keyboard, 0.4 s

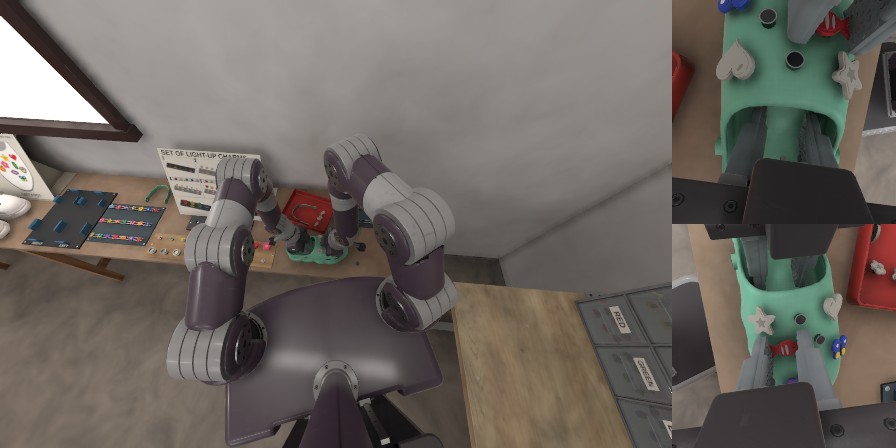R -33 794 337, -30 94 19, 3 -19 98, 24. L -104 848 354, 42 90 -3, -8 0 -100, 30. Base. Head -13 61. Camera 900, 0 87 48, 100 0 0

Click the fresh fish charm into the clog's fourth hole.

R> a1 f3 w1 z10
